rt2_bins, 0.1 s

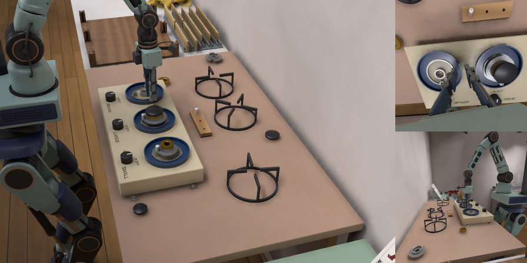R 403 29 104, 0 0 -100, 19 -98 0, 24. Base. Camera 181 -1383 966, 22 78 -59, 96 -26 0

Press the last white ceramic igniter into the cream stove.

0 138 125 131 128 128 128 203 128 128 128
